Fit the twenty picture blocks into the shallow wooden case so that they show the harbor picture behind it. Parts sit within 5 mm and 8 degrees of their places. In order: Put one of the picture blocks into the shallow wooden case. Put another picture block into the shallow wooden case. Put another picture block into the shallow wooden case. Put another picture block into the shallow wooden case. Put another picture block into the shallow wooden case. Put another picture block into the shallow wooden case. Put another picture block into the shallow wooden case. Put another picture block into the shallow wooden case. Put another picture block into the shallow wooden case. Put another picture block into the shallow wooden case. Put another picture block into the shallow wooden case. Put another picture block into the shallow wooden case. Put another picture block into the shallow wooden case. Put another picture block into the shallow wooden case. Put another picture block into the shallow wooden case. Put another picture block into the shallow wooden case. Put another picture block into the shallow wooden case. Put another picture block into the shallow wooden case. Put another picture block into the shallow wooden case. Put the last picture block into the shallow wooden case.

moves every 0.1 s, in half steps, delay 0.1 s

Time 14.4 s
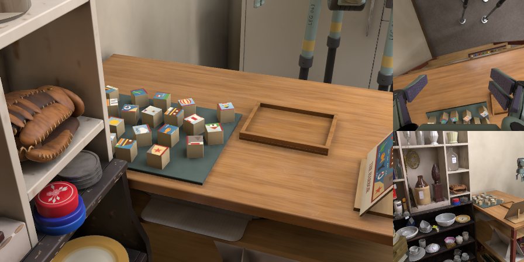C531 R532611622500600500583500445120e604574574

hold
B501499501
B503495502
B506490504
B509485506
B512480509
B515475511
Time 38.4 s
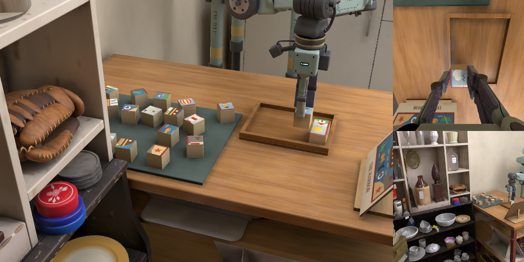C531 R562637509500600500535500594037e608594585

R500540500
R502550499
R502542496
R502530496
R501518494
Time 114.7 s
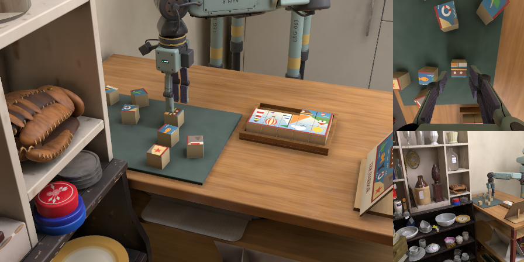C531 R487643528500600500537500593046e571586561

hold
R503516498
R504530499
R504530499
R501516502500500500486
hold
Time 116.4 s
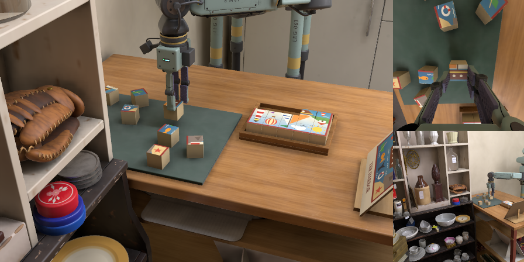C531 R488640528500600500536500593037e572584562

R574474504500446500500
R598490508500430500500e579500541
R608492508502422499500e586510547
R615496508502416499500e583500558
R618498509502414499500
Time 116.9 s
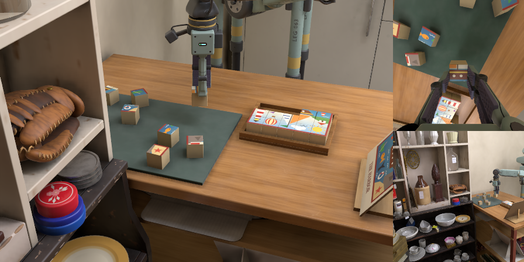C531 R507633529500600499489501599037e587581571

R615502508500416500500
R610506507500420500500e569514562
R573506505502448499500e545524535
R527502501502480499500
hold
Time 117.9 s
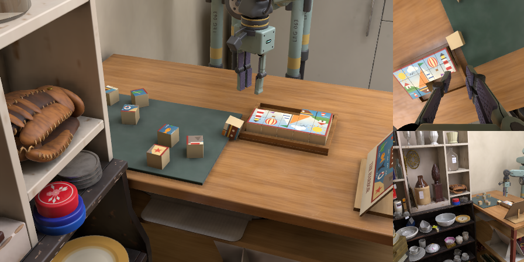C531 R534633531500600500428500569034e605582587

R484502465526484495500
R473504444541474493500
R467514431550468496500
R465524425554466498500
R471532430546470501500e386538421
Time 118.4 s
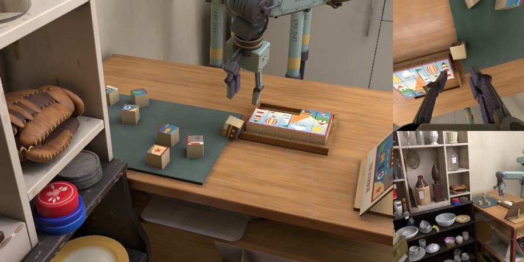C531 R528635519500595531415483551048e589584571

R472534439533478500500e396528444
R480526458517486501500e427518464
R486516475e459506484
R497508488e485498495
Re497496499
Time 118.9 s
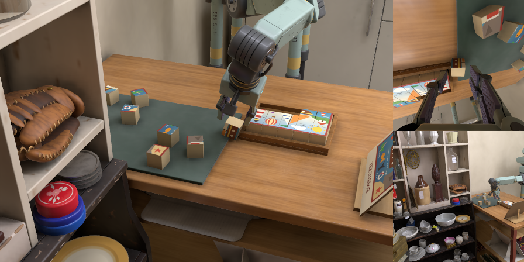C531 R523641507493586551409473533048e566591558

hold
R500502500500500500500
R500500500
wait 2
R498514508
R497530517
R497536521
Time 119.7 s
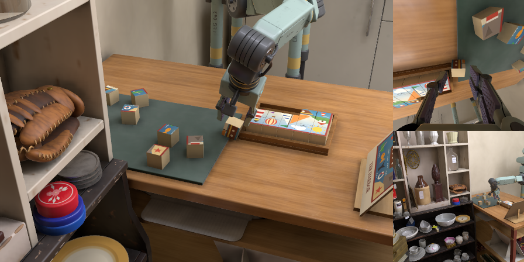C531 R523642507494586550409474533048e566591558

R498532518
R499524513
R499516510
R499510506
R499506503500500500484
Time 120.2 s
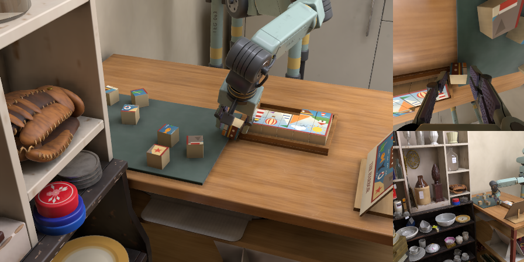C531 R522649511494586550409474533048e571593559

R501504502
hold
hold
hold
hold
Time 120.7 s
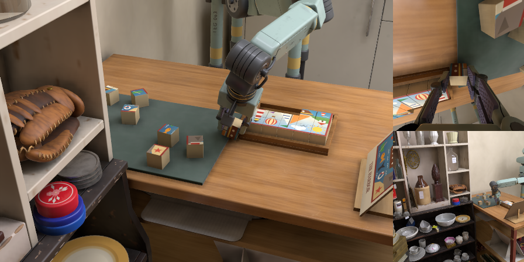C531 R522650512494586550409474533037e572593559

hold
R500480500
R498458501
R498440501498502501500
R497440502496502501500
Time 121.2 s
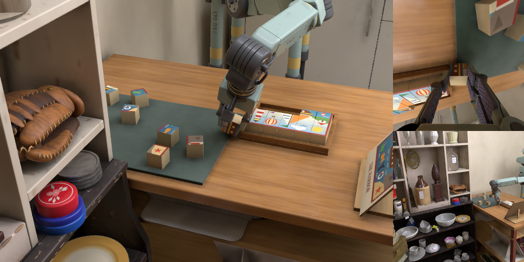C531 R522646512494586550409474533037e572591559

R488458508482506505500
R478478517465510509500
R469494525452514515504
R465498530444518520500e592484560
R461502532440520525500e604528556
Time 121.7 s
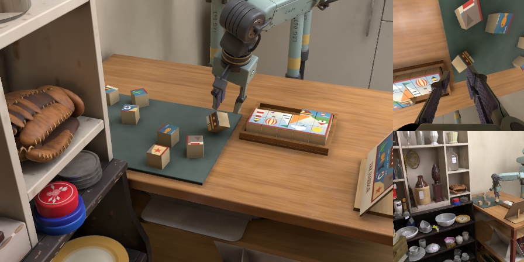C531 R518637515492595531414478545033e580582567

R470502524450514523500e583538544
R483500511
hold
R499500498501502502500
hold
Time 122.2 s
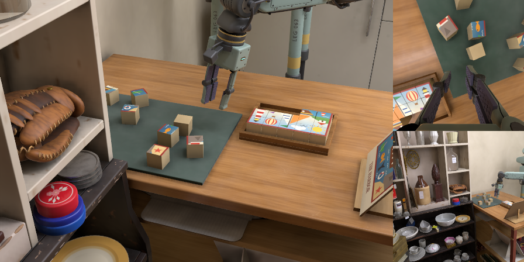C531 R512638520480598500421484559032e595586575

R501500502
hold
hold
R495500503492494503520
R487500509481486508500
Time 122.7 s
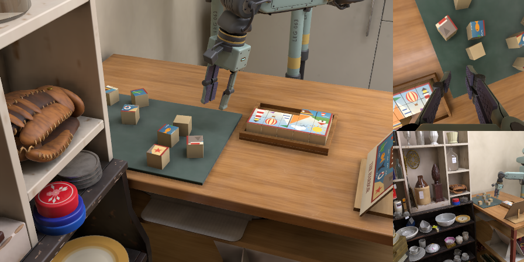C531 R512638520480598500422484560032e596586575

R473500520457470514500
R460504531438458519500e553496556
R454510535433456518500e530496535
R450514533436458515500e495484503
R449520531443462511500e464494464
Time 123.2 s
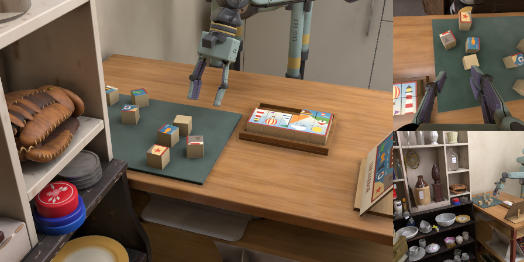C531 R505639525475587457409495541052e604584585

R451522527452470507500e442526430
R463518517467480505500
R479510509
R491502504496496501500
hold
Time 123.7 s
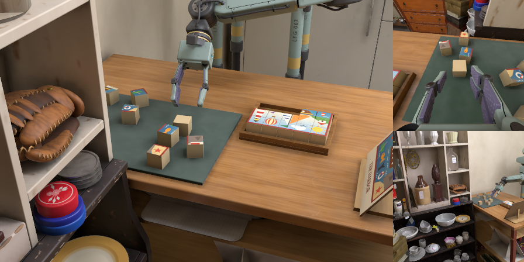C531 R495643531484564425402500521052e593586574

R499502498500500500500
hold
hold
R501502497
R498514489
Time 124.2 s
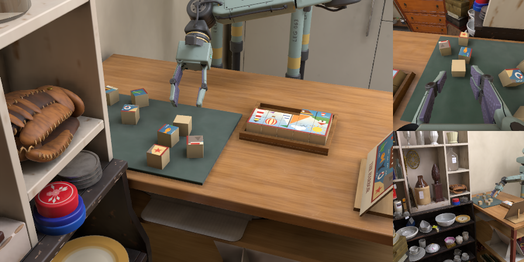C531 R494644531485564425402500520052e592586573

R496526479
R493534471
R495532470
R495522477
R497514485
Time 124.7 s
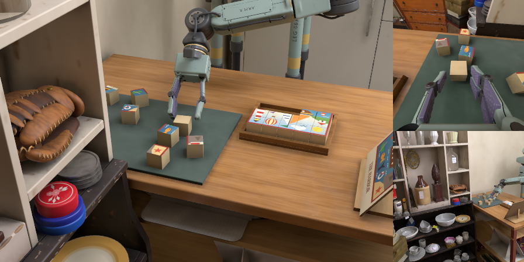C531 R493650525485564425402500520052e591590570

R499508491
R498506494500502500480
hold
R501502497
hold
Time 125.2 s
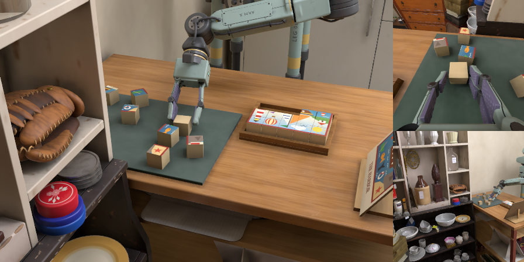C531 R493652523484564425402500521047e591592570

hold
hold
hold
hold
R500488500
R500476500503498501500
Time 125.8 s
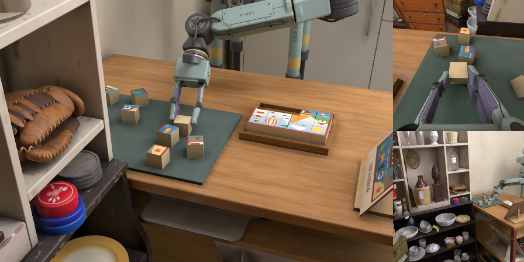C531 R493652523484564425402500521037e591592570

R502468499509496499500
R504470499517494496500e492468505
R510480501536486493500
R513488501555480493500
R517492501568476494500
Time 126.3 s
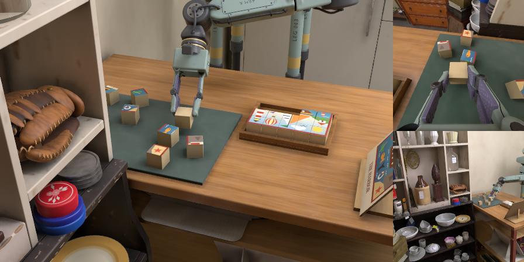C531 R494646523488571430402500518037e589586571

R517494501571476495500
R518496502573476498500
R518498502573476502500
R522502500571476506500
R523506499570476509500
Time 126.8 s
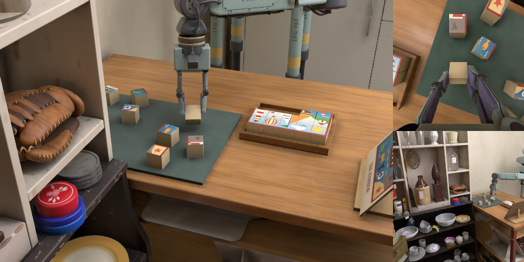C531 R498644523500599483400500496037e582588565

R526510500571476511500
R526514500570476512500e474542479
R524516501562478514500e480532484
R522516500552480514500e486522490
R513512501533488510500e490516492
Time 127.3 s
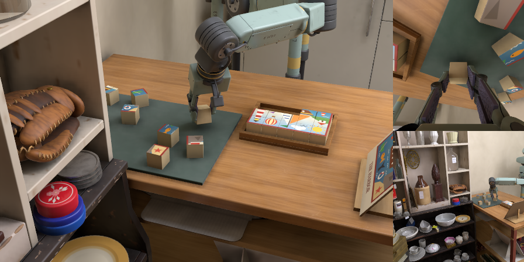C531 R505647523486587548404500473037e576598560

R507508500519492507500e498514497
R503512501
R502516499
R500516500
R500510500502500499515
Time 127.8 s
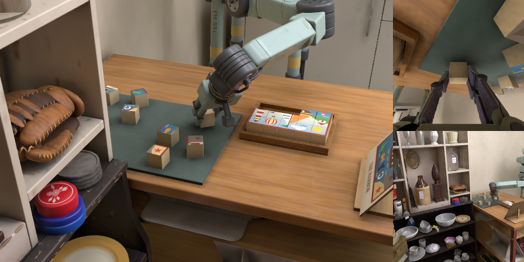C531 R507650524478577560406499467037e575602559

hold
hold
hold
hold
hold
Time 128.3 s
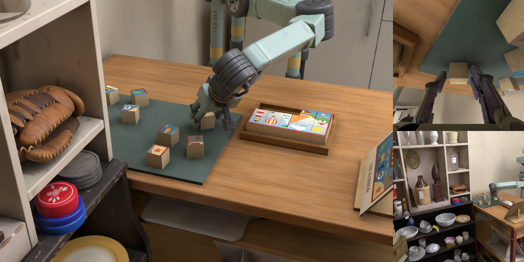C531 R507651523478576561406500467052e575603558

R498498501491500497500
R498498501478500493500
R497494507457500485500
R496492512435500478500
R495490518422500472500
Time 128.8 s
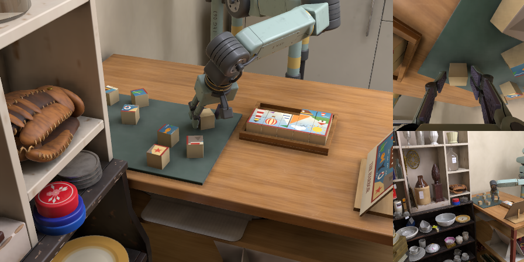C531 R506651524485589543406500467052e578597561

R496494519419500471500e537430545
R494498520419500471500e528482525
R493502519419500471500e513508506
R493502514420500473500e490506492
R493506514422500472500e464480485
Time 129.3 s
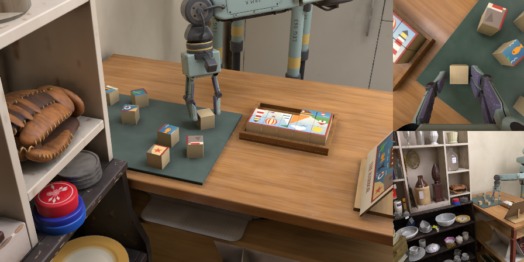C531 R505650529510596473406500466052e586584569

R494508513428500473500e438466478
R495508510437500477500
R497504507457500485500
R498502504476500492500
R500502500
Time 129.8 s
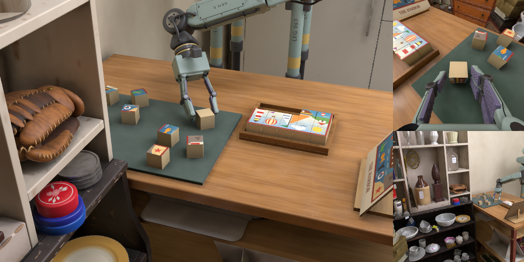C531 R504652532525566429406500467052e573579564

R501504497499500498480
hold
R501502497
hold
hold
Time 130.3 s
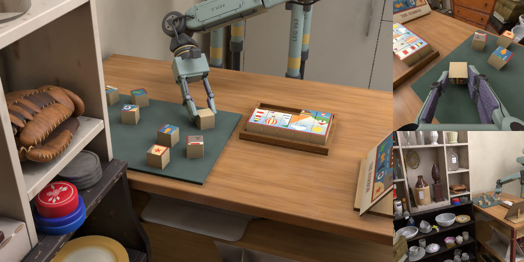C531 R504652531526564428406500467038e571579564

hold
hold
hold
R500490500
R500478500
R502470499507500503500e525506510
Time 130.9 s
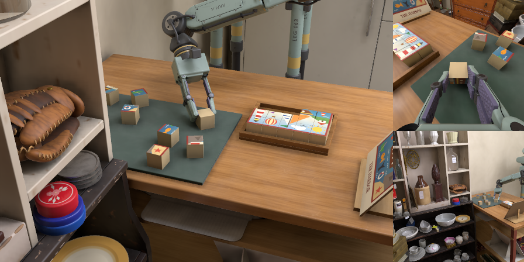C531 R504652531526564428406500467037e571578564

R501468497516500506500e543528508
R503478493536500512500e558538512
R503486491553500518500
R505492490562500522500
R505494490566500524500e537534509
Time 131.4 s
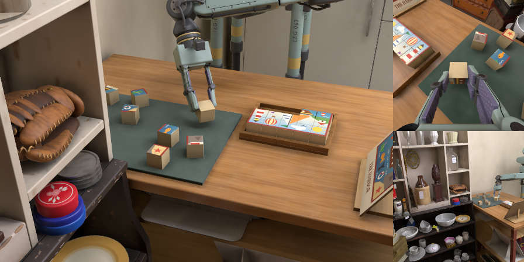C531 R504645530520581445406501467037e582584567

R504498488567500526500e522538500
R503498486567500526500
R506502487567500526500
R504506488567500523500
R504512488567500523500e472542475
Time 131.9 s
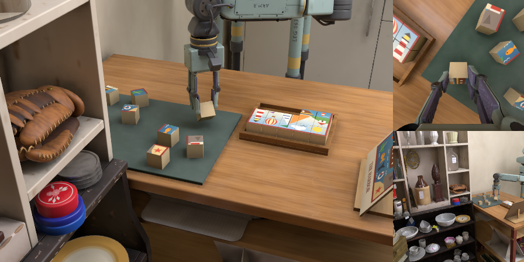C531 R506644527499600501406500467037e587595566

R502514489567500523500e463520476
R504514488559500521500e459508477
R503514491550500518500e461508480
R503512493534500511500e470502486
R502508496518500505500e484502494
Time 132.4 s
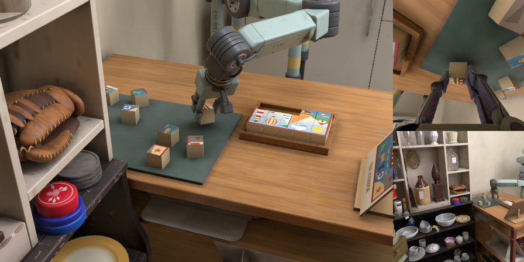C531 R507648524481582554406500467037e577602560

R500510500507500503500e493502497
R500516500
R500516500
R500510500500500500515
hold
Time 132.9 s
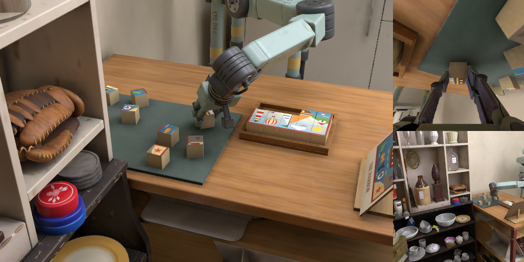C531 R507651524478577560406500467037e575603559

hold
hold
hold
hold
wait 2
R500498500492500495496
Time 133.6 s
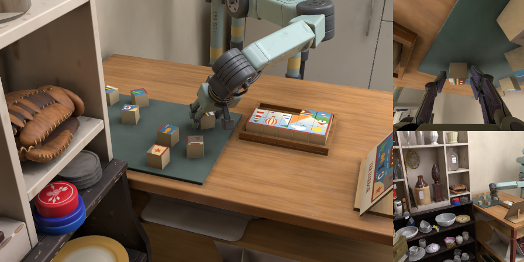C531 R507652524478577561406500467052e575603559

R498496501481500493500
R499492506462500486500
R498488508445500481500
R497488509435500478500
R497488509435500478500
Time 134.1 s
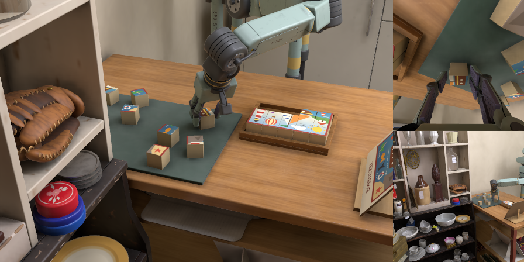C531 R506650525486590540406500467048e580594563

R497492507447500482500e520448530
R499494506464500488500e517486515
R499496503480500494500
hold
R499498498499500498500
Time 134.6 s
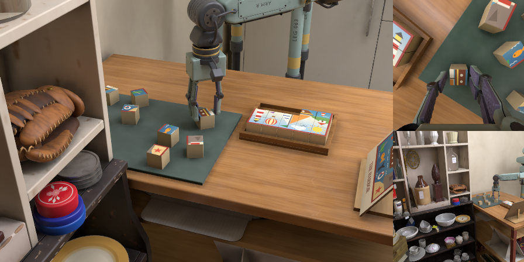C531 R506649527499600501406500467048e586583569

R499502498502500499484
hold
R502500499
hold
hold
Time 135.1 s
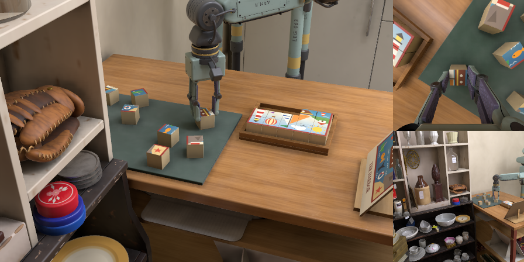C531 R506648526500600500406500467038e585582569

hold
hold
hold
R500478500e503512498
R500454500e505516497
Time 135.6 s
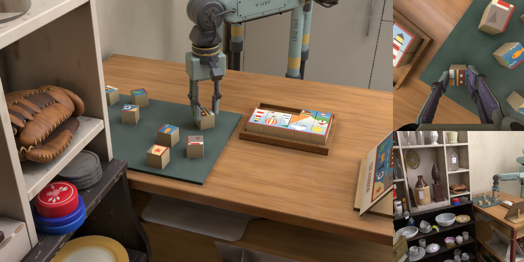C531 R506648526500600500406500467037e585582569

R503436501500504500500e503502501
R508434502500512500500
R525454505500532500500
R545476507500556500500
R560492508502574499500
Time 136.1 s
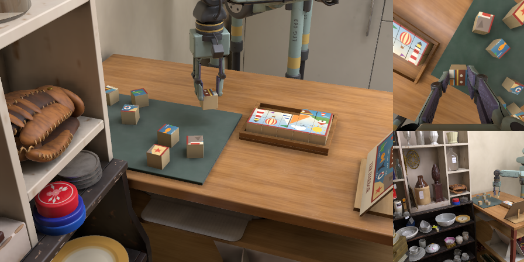C531 R509634527500600500402500482037e587582571

R566494510502582499500e546514530
R567494511500584500500e546512534
R569494510499588498500e548522533
R569498510499588498500
R567502511502586499500e541522533
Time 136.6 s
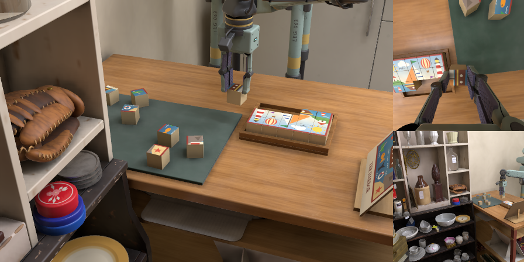C531 R525633529500600499412500547037e599587578

R569504510502588499500e540504543
R569504510500586500500e539496549
R569506510500588500500e538504547
R567508511502586499500e534496549
R569510510501586497500e533504547
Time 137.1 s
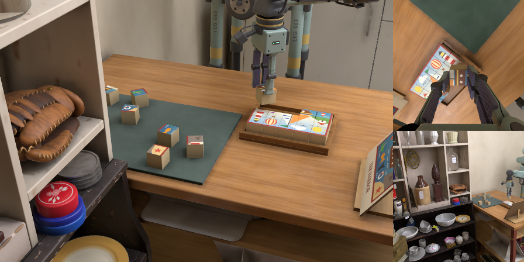C531 R542634532500600499469500595037e610590590

R567510511499580498500e532504549
R561512510500566500500e526498547
R553510508502546499500e521498539
R534506504502526499500e513502523
R518504502e508504512
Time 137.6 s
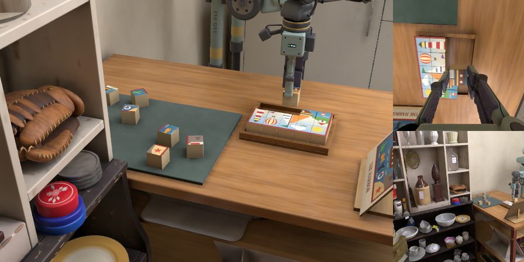C531 R560637535500600500533500595037e618590601

R507502500
hold
hold
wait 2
R499502503498500501500
R498506504
